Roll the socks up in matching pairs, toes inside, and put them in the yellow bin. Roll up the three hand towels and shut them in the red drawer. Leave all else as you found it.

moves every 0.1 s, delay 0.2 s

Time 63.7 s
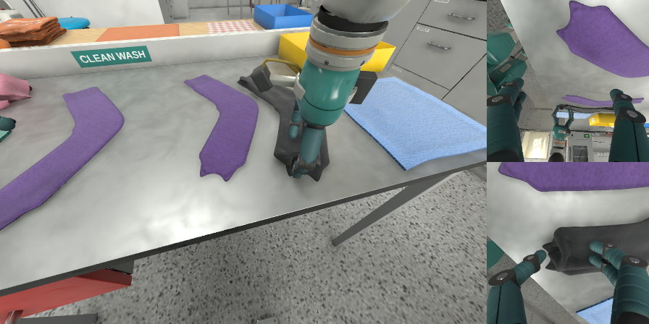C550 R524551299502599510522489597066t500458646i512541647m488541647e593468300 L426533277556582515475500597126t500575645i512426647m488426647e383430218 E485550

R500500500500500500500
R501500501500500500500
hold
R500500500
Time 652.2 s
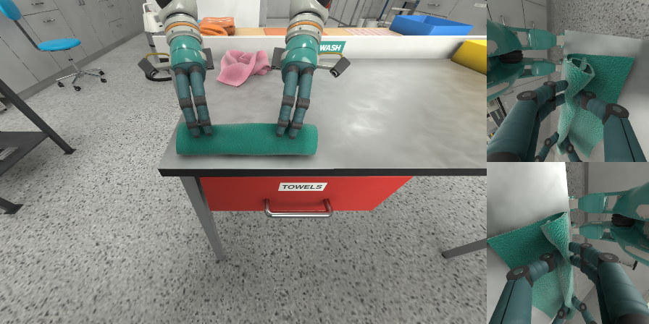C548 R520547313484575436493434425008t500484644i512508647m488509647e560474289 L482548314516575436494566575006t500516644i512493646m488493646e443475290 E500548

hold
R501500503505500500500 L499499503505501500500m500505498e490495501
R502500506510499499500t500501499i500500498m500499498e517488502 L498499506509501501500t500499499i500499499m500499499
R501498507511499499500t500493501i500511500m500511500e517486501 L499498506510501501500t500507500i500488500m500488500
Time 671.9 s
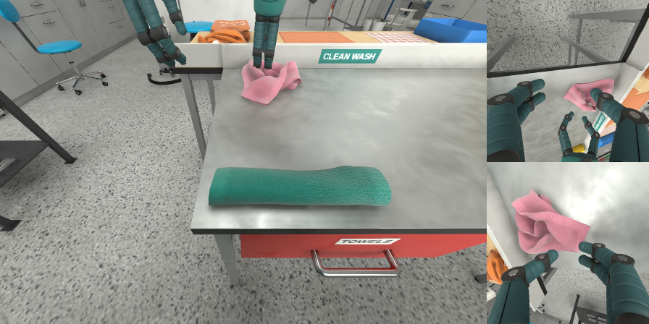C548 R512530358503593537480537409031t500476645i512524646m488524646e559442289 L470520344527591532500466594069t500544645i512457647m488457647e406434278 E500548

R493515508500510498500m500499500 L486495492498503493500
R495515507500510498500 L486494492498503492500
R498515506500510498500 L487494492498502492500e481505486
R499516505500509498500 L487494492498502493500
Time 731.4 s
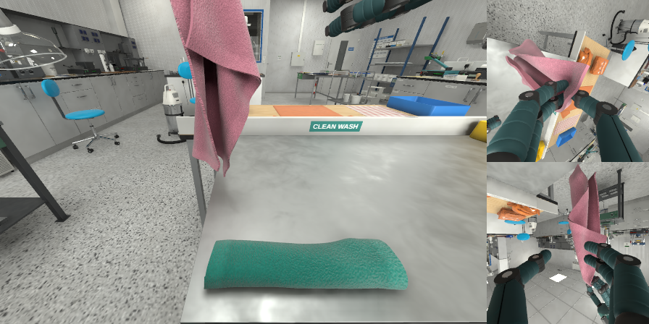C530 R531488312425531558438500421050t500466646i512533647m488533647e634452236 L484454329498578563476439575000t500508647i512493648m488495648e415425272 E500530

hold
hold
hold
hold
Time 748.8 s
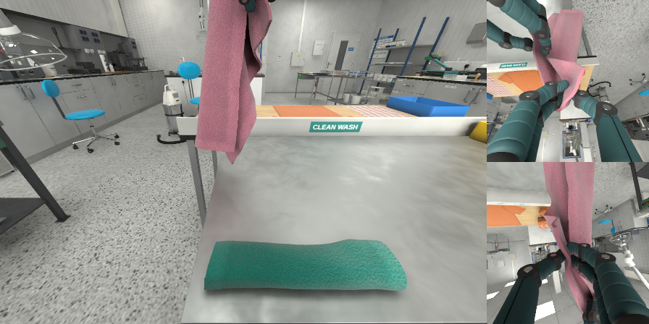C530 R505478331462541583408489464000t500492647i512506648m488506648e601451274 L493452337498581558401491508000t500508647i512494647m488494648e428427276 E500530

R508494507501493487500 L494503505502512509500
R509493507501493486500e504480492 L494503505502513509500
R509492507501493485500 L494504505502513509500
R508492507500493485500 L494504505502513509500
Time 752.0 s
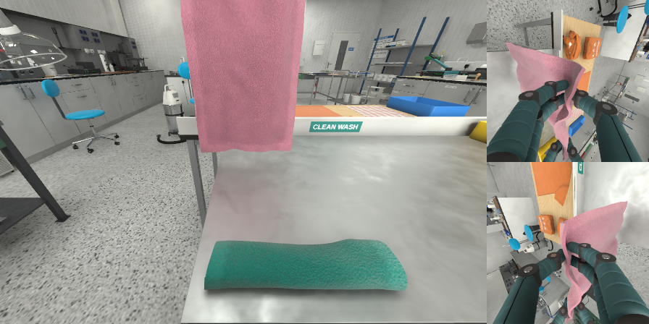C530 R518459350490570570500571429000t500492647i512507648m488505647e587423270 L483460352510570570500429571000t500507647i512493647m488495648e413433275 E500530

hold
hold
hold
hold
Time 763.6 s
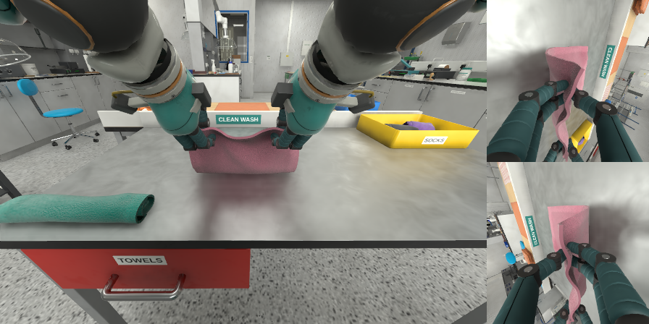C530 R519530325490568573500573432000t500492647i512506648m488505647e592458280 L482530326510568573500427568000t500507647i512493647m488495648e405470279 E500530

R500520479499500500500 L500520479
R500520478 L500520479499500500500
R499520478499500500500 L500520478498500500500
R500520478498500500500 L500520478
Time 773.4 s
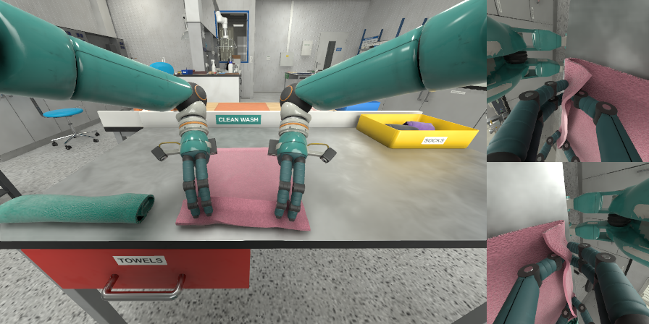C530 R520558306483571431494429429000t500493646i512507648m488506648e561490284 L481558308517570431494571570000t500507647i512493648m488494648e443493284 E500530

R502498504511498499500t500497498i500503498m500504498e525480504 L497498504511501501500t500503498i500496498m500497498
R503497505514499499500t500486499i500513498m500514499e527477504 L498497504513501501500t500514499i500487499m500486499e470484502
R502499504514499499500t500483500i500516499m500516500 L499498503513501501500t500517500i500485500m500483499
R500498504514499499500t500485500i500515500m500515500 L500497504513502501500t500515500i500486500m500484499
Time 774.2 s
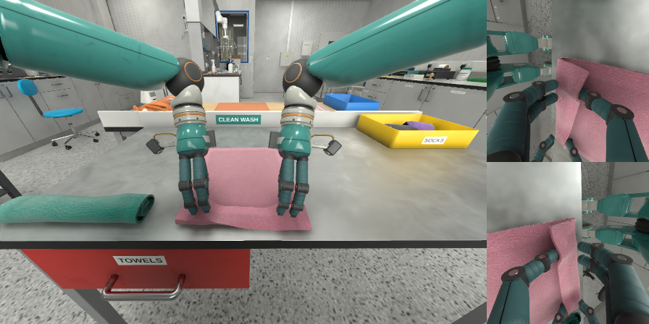C530 R520557309487589455495454411030t500476645i512523646m488523647e575479285 L481558311512589455496545589030t500524646i512477647m488477647e426485284 E500530

R500501504514499500500e512485499 L501502504513501501500
R500502504513498500500 L500503504513501500500
R500502503514498499500 L500503503514502500500
R500503502514499499500 L500502502514502500500e489490498
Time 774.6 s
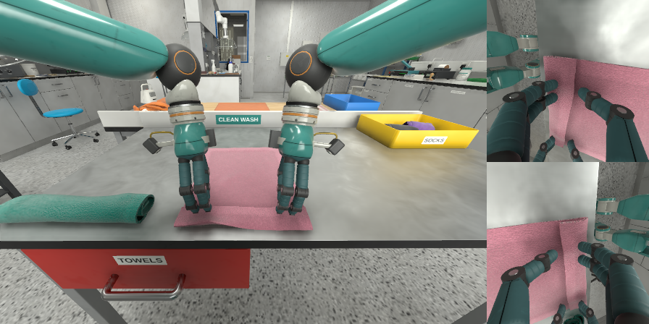C530 R520558311489595472497472404030t500476645i512523646m488523647e580473285 L481558313511595472496529596030t500524646i512477647m488477647e419481283 E500530

R500502502512499500500 L500502501512501500500
R500502502507499501500 L500502501507501500500
R500501503503499500500 L500501502503501500500
R500497501504499500500 L500497501504501500500
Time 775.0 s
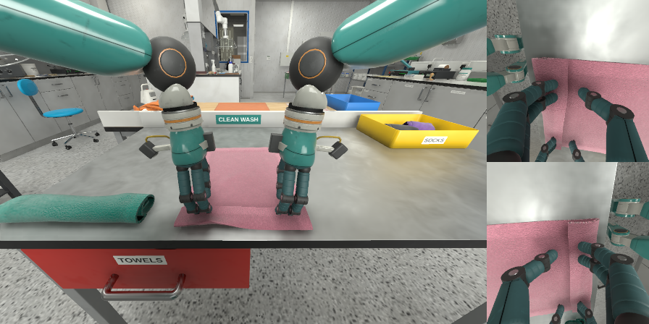C530 R520559313490599491499491400030t500476645i512523646m488523647e584468284 L481559315511599491499509600030t500524646i512477647m488477647e414477282 E500530

R499492499506499500500 L500492499506500500500
R500490498508500500500 L500490498508500500500
R500491498508500500500 L500491497507500500500
L500495498504500500500
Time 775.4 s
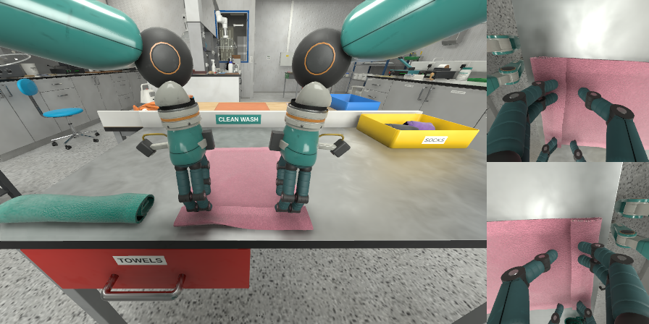C530 R520557313489599498500498400030t500476645i512523646m488523647e585466283 L481558315511599498500502600030t500524646i512477647m488477647e412475282 E500530

R500498500
hold
hold
R500504502497500500500 L500503502497500500500
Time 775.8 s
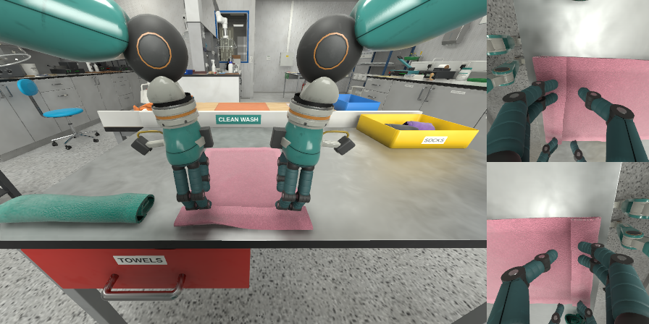C530 R520555313489599505500505400030t500476645i512523646m488523647e587463283 L481555314511599505500495600030t500524646i512477647m488477647e410473281 E500530

R500507503494500500500e492506503 L500507504493500500500
R500509504492500500500 L500509505492500500500
R500508505492500500500 L500508505492500500500
R500509504491500500500 L500509505492500500500
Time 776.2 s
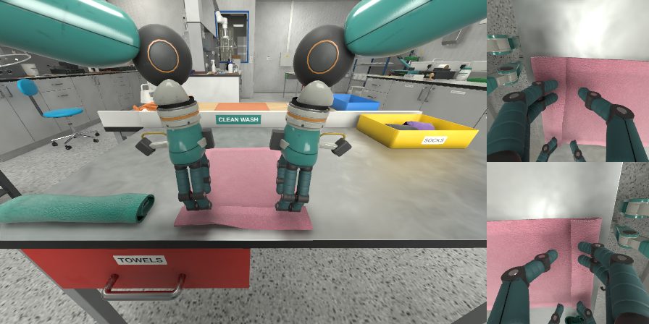C530 R520557314489599499500499400030t500476645i512523646m488523647e585464283 L481557315511599499500502600030t500524646i512477647m488477647e412475282 E500530

R500508503492500500500 L500508504493500500500
R500505502 L500505503496500500500
R500502501499500500500
hold
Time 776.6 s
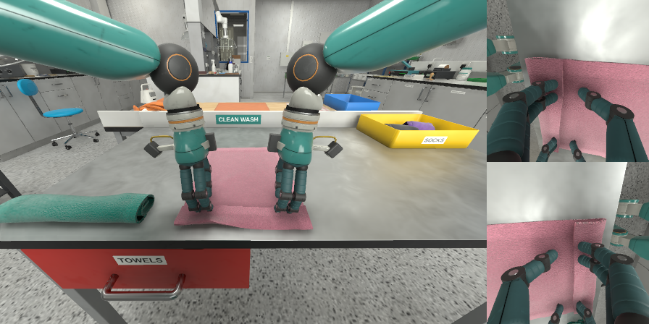C530 R520560315489599488500488401030t500476645i512523646m488523647e582470284 L481561317511599488500512599030t500524646i512477647m488477647e416479283 E500530

hold
R500501498t500494500i500505500m500505500 L500501498t500505500i500496500m500496500
R500501497501500500500t500484500i500515500m500513500 L500501497501500500500t500515500i500486500m500488500
R500501497502500500500t500482500i500517500 L500501496502500500500t500518500i500483500m500488500
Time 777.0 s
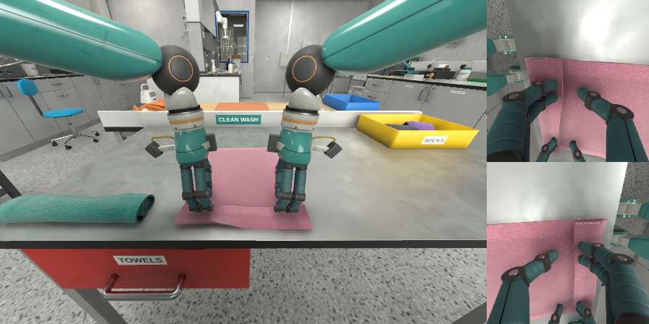C530 R520560315489599487500487401030t500476645i512523646m488523647e581470284 L481561317511599488500513599030t500524645i512477647m488477647e417479283 E500530

R500501497502500500500t500483500i500516500 L500501496t500517500i500484500
R500502497502500500500t500487500i500510500 L500501497501500500500t500513499i500488499
R500502497i500503500 L499501498501500500500i500494499m500498500
R501501497501500500500t500501501i500497500m500498500 L499501497501500500500t500504500i500499500m500501500
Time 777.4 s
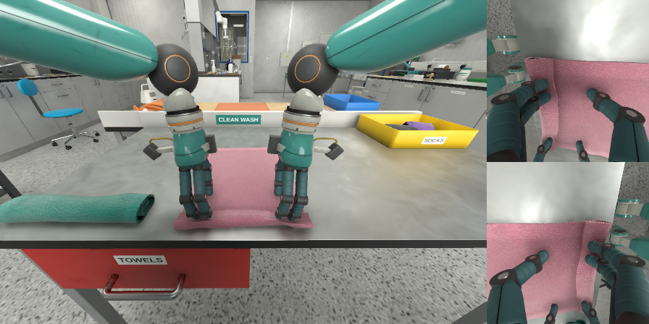C530 R520560314489599489500489401056t500462645i512538646m488534647e583469284 L481561316511599490500511599056t500537645i512463647m488466647e416479283 E500530

R501501497t500509501i500493500m500495500 L500501497t500494500i500505500m500504499
R501501497t500512500i500492500m500493499 L500500497501500501500t500488500i500509500m500507499e500495501
R501501497 Lt500488500
R501498498501500500500t500507499i500494499m500495499 L500497499500500500500t500491500i500506500m500505500
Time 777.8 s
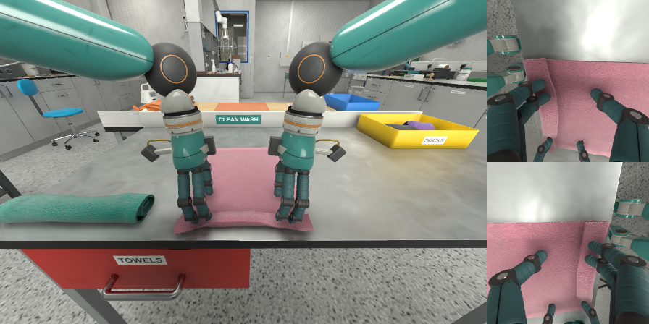C530 R520560313489599491500491400056t500462645i512538646m488533647e584469284 L481561314511599491500509600061t500542645i512460646m488467646e414479282 E500530

R500494499m500496500 L500493500t500494500i500505500m500504500
R500491500t500502500i500497500 L500490500t500497500i500504500
R500491501t500494501i500503501m500507501 L500491500t500505501i500498501m500492501
R500495500t500492501i500505501m500509501 Lt500507501i500496501
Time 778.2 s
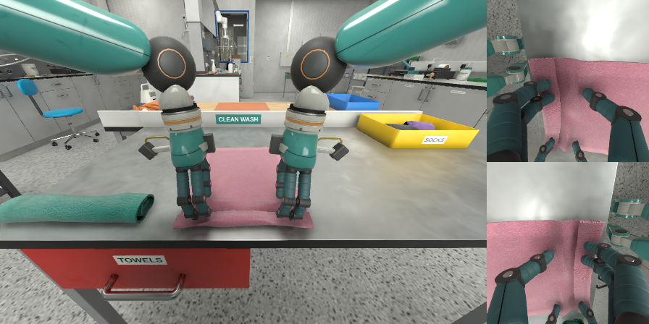C530 R520559312489599492500492400042t500470644i512532646m488528646e585467284 L481559314510599492500508600045t500531645i512467646m488472646e414477282 E500530

Rt500493501 L500499500
Li500498500
Rt500499500m500502500
R500499500t500498500i500503500m500503500 L500500500501500500500t500503500i500497500m500497500
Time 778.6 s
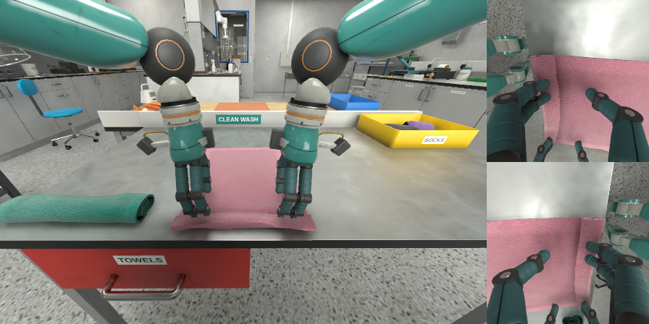C530 R520557312489599492500492400054t500463646i512535647m488534647e585466283 L481557314510599492500508600054t500536646i512465647m488465647e413475282 E500530

R499497497503500499500e500491500 L501497497504500500500
R498494493507500499500e502485498 L501494492507500500500i500498500
R498492488512500500500e506481496 L502492487511500500500
R498492484516500500500 L502492483515500500500
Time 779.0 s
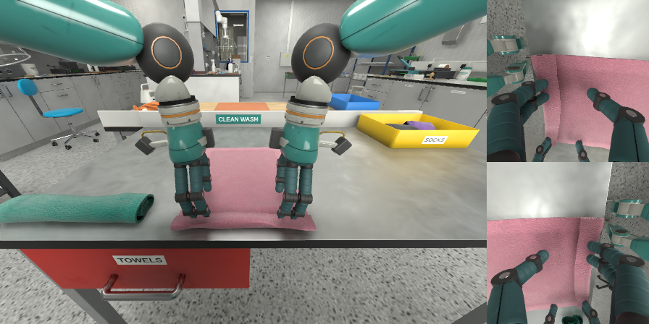C530 R520556311490599495500495400058t500462646i512537647m488537647e585465283 L481556313510599496500504600059t500539646i512462647m488463647e413475282 E500530

R498495481517500500500 L502496480516500501500
R498497481517500500500 L501497480516500500500
R499502480515500500500 L500502479515500500500
R499505480515501500500 L500506478515500500500
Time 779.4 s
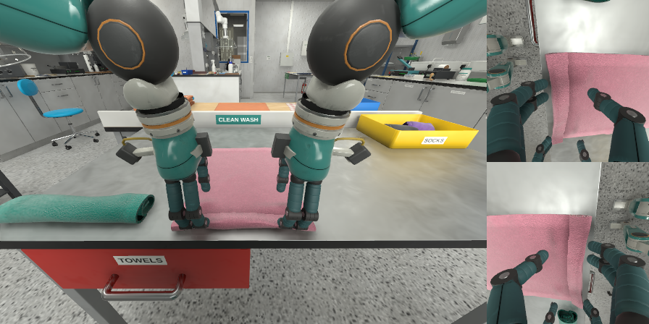C530 R519553304490598518501518402059t500461646i512538647m488537647e587457282 L482553306510598518500482598060t500539646i512462647m488462647e408471280 E500530

R499509481515501500500 L501510480514500500500
R499512485515500500500 L500512485514500500500
R500515492515500500500 L500515492515500500500
R500517497516500500500 L500517497516500500500
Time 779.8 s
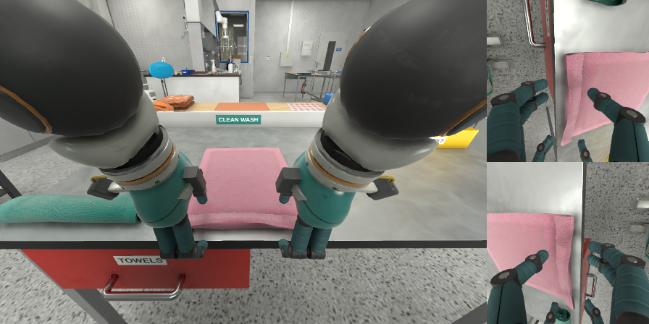C530 R519555297490592537500537407059t500461646i512538647m488537647e587461282 L482555298510592537500463593060t500539646i512462647m488462647e406474279 E500530

R499518499515500500500 L500518500515499500500
R499519499513500501500 L501519500513500500500
R500516500509500501500 L500516500509500500500
R500511500505500500500 L500511500505500500500
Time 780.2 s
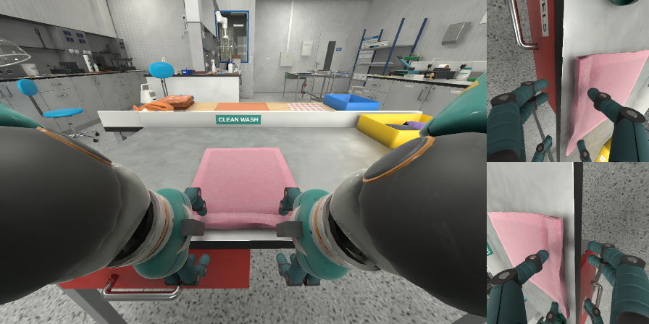C530 R519563295490581558500559419059t500461646i512538647m488537647e584474283 L482563296510581558500441581060t500539646i512462647m488462647e408486278 E500530

R500506500 L500506501503500500500
R500502500501500500500
hold
hold
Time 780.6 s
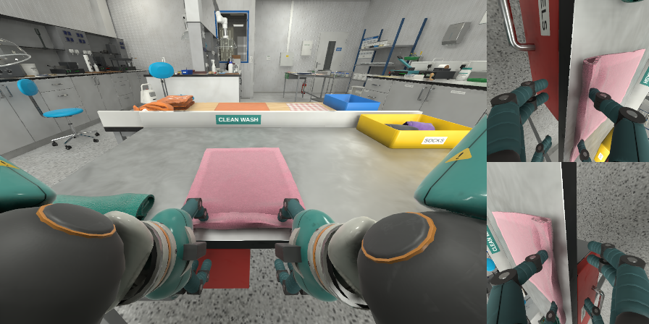C530 R519567295490576564500564423059t500461646i512538647m488537647e582481283 L482567297511576564500435576060t500539646i512462647m488462647e410492277 E500530

hold
Lt500499500
hold
Rt500499500 L499501500
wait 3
R500500496502500500500t500505500i500495500m500495500 L500500497501500500500t500495500i500505500m500505500
R500499493503500500500 L500500493503500500500e504503501
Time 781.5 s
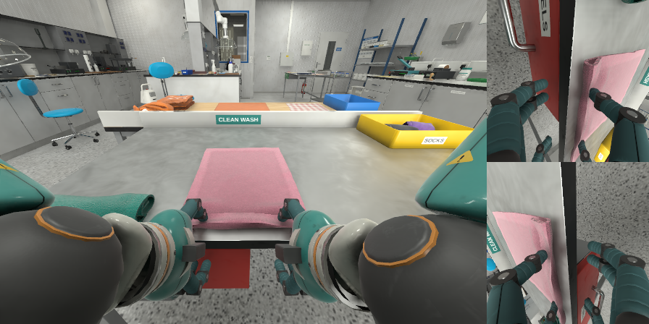C530 R519567295489576564500564423060t500460646i512538647m488537647e582481283 L482567297511576564500435576060t500540646i512462647m488462647e410493277 E500530

R500499491503500500500t500505500i500495500m500495500 L500500491503500500500t500495500i500505500m500505500
R500499492504500500500t500505500i500495500m500495500 L500499492503500500500t500495500i500505500m500505500
R500499494504500500500t500505500i500495500m500495500 L500499493503500500500t500495500i500505500m500505500
R500499495503500500500t500505500i500495500m500495500 L501499495504500500500t500495500i500506500m500505500
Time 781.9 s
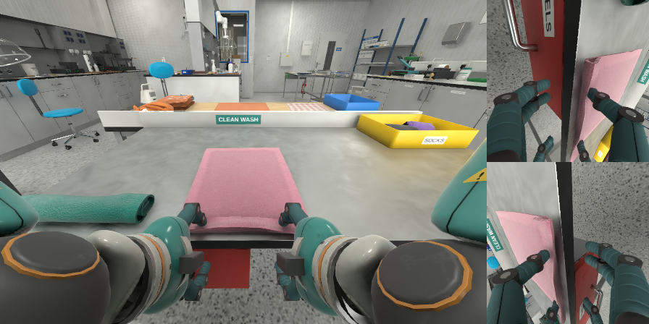C530 R519567293489574566500566425053t500464646i512534647m488534647e581484283 L482567295511574566500433574055t500538646i512466647m488466647e411494277 E500530

R500499496503500500500t500506500i500495500m500495500 L501499497504500500500t500494500i500506500m500506500
R500499498503500500500t500506500i500495500m500495500 L500499498503500500500t500494500i500506500m500506500
R500499500503500500500t500506500i500495500m500495500 L499499500503500500500t500494500i500506500m500506500
R500499501504500500500t500506500i500495500m500495500 L500499501503500500500t500494500i500506500m500506500
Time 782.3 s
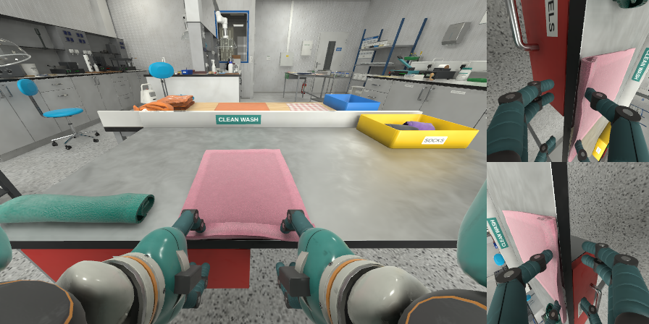C530 R519566290489570570500571429042t500469646i512529647m488528647e579486283 L482566292511570571500429570044t500533646i512472647m488472647e412496277 E500530

R500499501504500499500t500506500i500495500m500495500 L500499501503500500500t500494500i500506500m500506500
R500498501503500499500t500506500i500495500m500495500 L500498501503500500500t500494500i500506500m500506500
R500498501503500500500t500506500i500495500m500495500 L500498502503500500500t500493500i500506500m500506500
R500498501t500506500i500495500m500495500 L500499502502500500500t500493500i500506500m500506500
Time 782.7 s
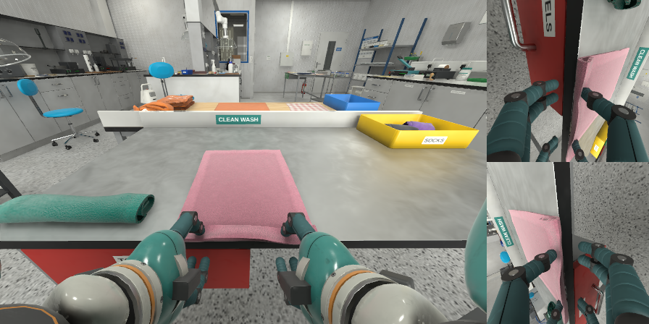C530 R519565291490567574500574433030t500476646i512523647m488522647e578488283 L482566292511567574500426567031t500527646i512479647m488479647e412497276 E500530

R500498502501500500500t500506500i500495500m500495500 L500498501502500500500t500493500i500506500m500506500
R500497502501500500500t500507499i500495500m500495500 L500497501t500493499i500506499m500506499
R500497501t500507499i500495500m500495500 L500497501t500493499i500506500m500506500
R500496500t500506500i500495500m500495500 L500496501t500493499i500506500m500506500
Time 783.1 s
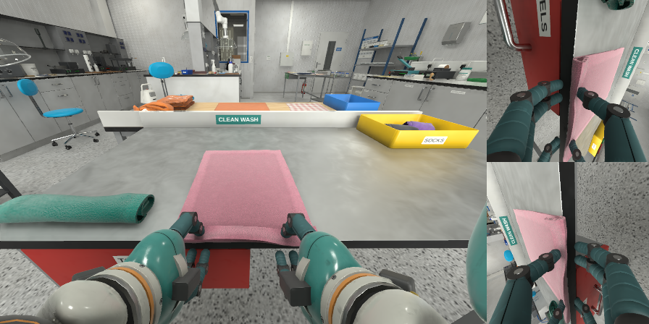C530 R519565291490564576500576435019t500481646i512518647m488518647e578488283 L482565293511564576500424565019t500521646i512485647m488485647e413498276 E500530

R500496500t500505500i500495500m500494500 L500496500t500494499i500505500m500505500
R500496501t500505500i500494500m500494500 L500496500t500494500i500506500m500506500
R500496500t500507499i500494499m500494499 L500497500t500494499i500506499m500506499
Rt500507499i500494499m500493499 L500498500t500493499i500507499m500507499
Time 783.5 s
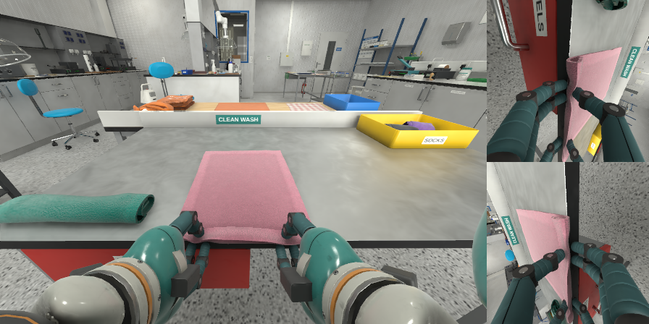C530 R519563291490564576500577436007t500488646i512512647m488512647e578487283 L482563293511564576500423564006t500514646i512491647m488491647e413497277 E500530

R500499500t500503498i500493499m500493499 Lt500496499i500503499m500503499
Rm500492499 L500499500t500493497i500506497m500505497
Rt500503498i500493499m500497498 Lt500489495i500509496m500508496
Ri500493499 Lt500488495i500510496m500509496
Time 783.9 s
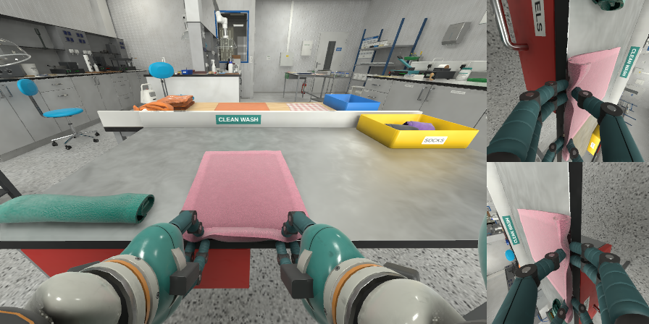C530 R519562292490564576500577436004t500488647i512510648m488509648e578487283 L482562293511564576500423564003t500513647i512493648m488493648e412496277 E500530

Rt500505498i500497499m500496498
Rt500508497i500495498m500492498
Rt500511495i500493496m500490497 Lt500491497i500508497m500507498
Rt500512495m500490497
Rm500491496
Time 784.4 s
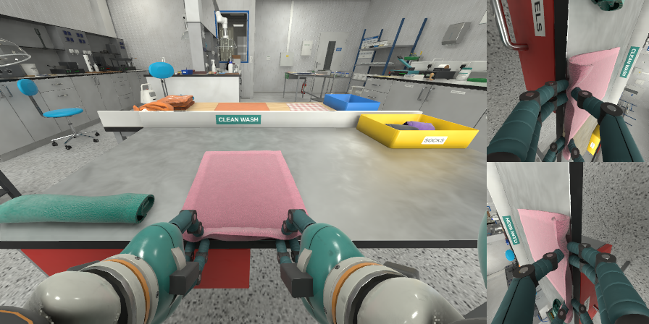C530 R519562292490564576500577436003t500486647i512506648m488507648e578486283 L482562293511564576500423564002t500512647i512493648m488494647e412496277 E500530

Lm500507497
R500499501498500500500 L500499501498500500500
R500496502494500500500 L500496503494500500500
R500493504490500500500 L500493504490500501500
R500492506486500500500 L500491506486500501500
R500492506483500500500 L500492505483500500500t500490496m500508497
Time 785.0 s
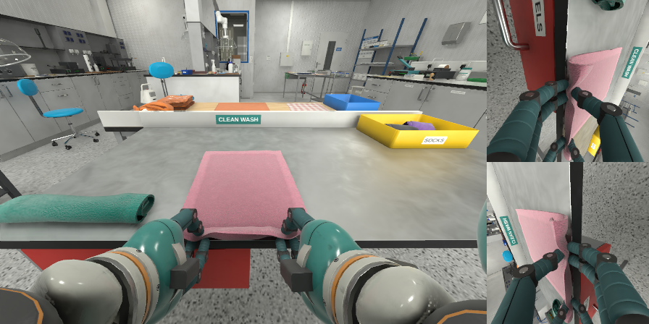C530 R519561292490567574500574433003t500487647i512507647m488507648e579484283 L482561293511567574500426567002t500512647i512493648m488494648e412494277 E500530

R500492506482500500500e511465500 L500492506482500499500t500489495i500509496m500508496
R500494506482500500500 L500494505482500500500m500509496
R500495506482500500500 L500494505482500500500i500510496
R500496505481500500500 L500495505482500500500
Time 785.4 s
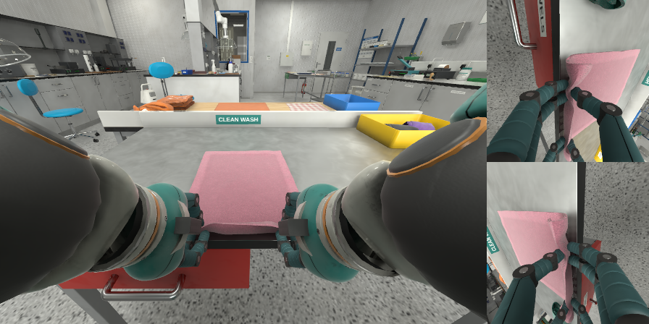C530 R519558294490582556500556417003t500487647i512507647m488507648e585471283 L482558296510582556500444583002t500512646i512493648m488493648e408483279 E500530

R501496505481500500500 L500496506482500500500
R501496506482500500500 L500497506482500500500
R500497506482500500500 L500497506482500500500
R500498505482500500500 L500497506482500499500
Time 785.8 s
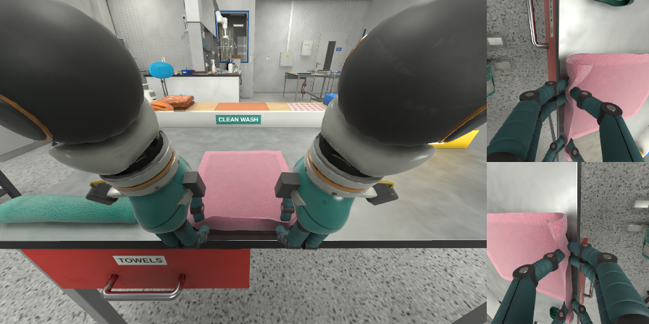C530 R519556296490594532500532405003t500488646i512508648m488508648e587461282 L482556297510594532500468595001t500511646i512493649m488493648e406474279 E500530

R500498505482501501500 L500497506482499499500
R500498505482501501500i500491496 L500499506482498500500
R501498506481501500500 L500499507482499500500
R500499505481501500500 L500499506482499500500
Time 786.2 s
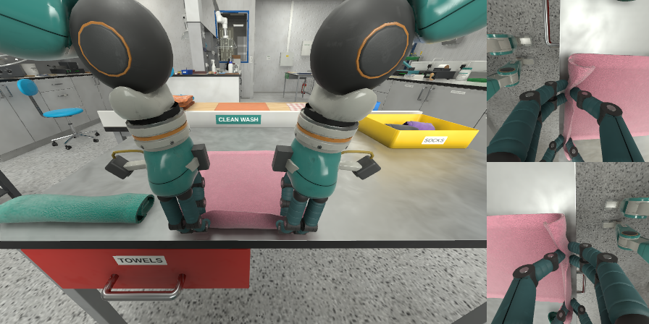C530 R519555298490599507499507400002t500488646i512508648m488508648e587457282 L482555300511599506499494600001t500511646i512492649m488493648e407471280 E500530

R500500505482501500500e492514504 L500499506483499500500
R500500506482502501500e489516504 L500500507483499499500
R500500506482502501500 L500501508482498499500
R501501506482501501500 L500501508482498499500
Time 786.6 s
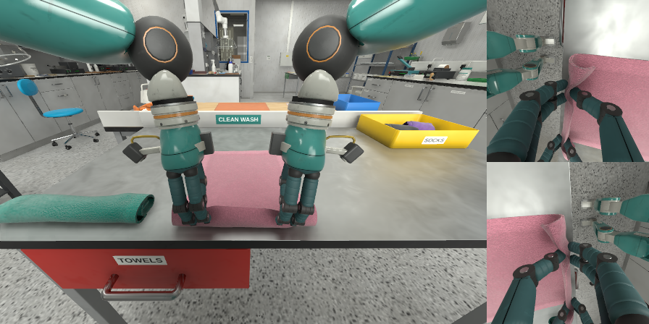C530 R519554300489598483498483402002t500489646i512508648m488508648e585463283 L482555302511598483498518598001t500511646i512492649m488493648e412474282 E500530

R501503507482502501500 L500503507483498499500
R500502508483502501500 L500503509483498499500e528513505
R500502509483502501500 L499504510483498499500
R500504508484502501500 L500504510485498500500
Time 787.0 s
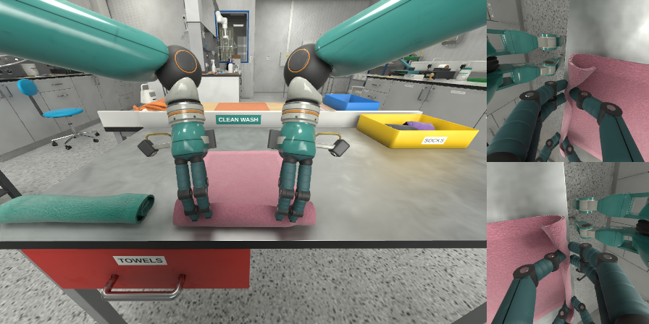C530 R519554303487588455495454411002t500489645i512508648m488509648e578472285 L482555304513588455495546589001t500510645i512492649m488493648e421481284 E500530

R501504507488502501500 L500505508488498500500i500511495
R501503504493501500500 L500503505493499499500
R500501501497501500500
hold
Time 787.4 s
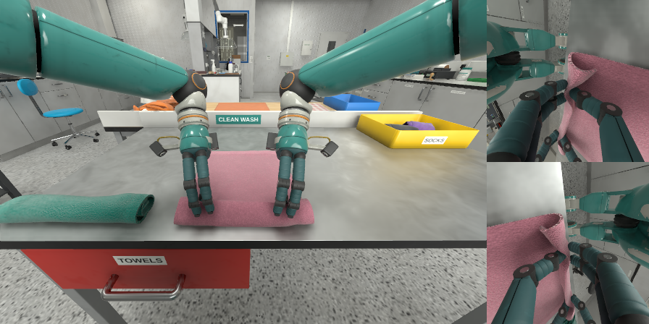C530 R519555306484576436494435424002t500489645i512508648m488509648e566483285 L482556308516575436494565576001t500510645i512492649m488493648e436488285 E500530

L499501500500500501500
hold
hold
hold
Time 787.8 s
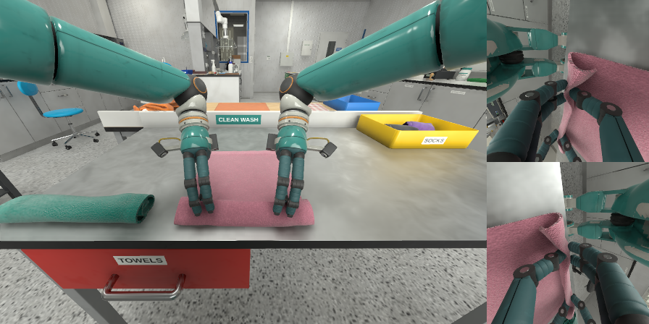C530 R519555306483574435494433426002t500489645i512508648m488509648e564484285 L482557308516574435494567574001t500510645i512492649m488493648e438489285 E500530

hold
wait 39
R501501502505499499500t500508497 L499499502505500500500t500492497i500510495m500509496
R501501504511498499500t500502498i500498498m500497497 L499498504510501501500t500498498i500503496m500502497
R501499505513498499500t500492500i500510499m500509498e518479502 L499497504512502501500t500509500i500491498m500490499
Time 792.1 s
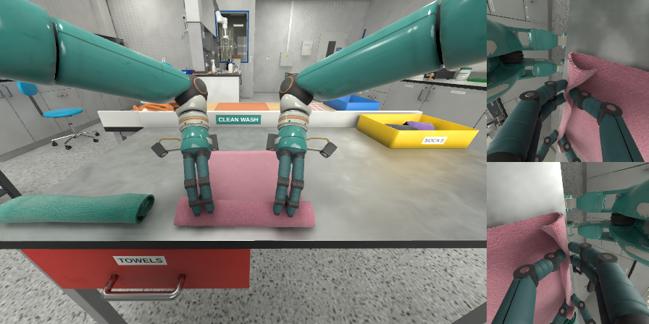C530 R519556306484574435493434425002t500489645i512508648m488509648e564484285 L482557308516575435494566575001t500510645i512492649m488493648e438489285 E500530

R501499504512499499500t500485500i500516499m500516498 L500498503513501501500t500515500i500484498m500484498
R500499504512499499500t500485500i500517499m500517499 L500499503513501501500t500516501i500483499m500483499
R500498505513499499500t500490500i500511500m500511500 L500498504513501500500i500488500m500488500
R500499504513499500500t500496500i500505500 L500499504512501500500t500504500i500495500m500495500e486487499
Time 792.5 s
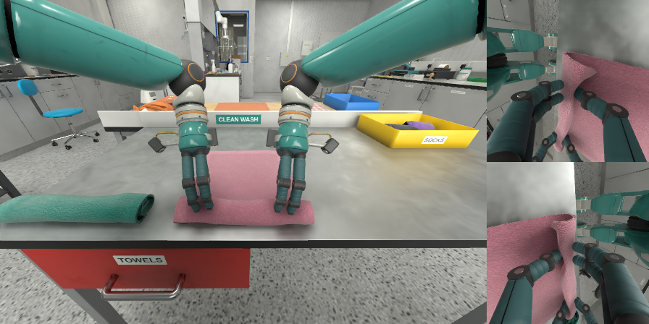C530 R519556309486585450494449414021t500480646i512518647m488518646e571477286 L482556310513586450494551586020t500520645i512483647m488483647e429484285 E500530

R500500504513499500500m500501500 L500500504512502501500
R500500505513498499500 L501501504512502501500
R500502505512498499500t500501500 L500502504512501500500
R499502505512499499500e505487499 L500502504513501500500
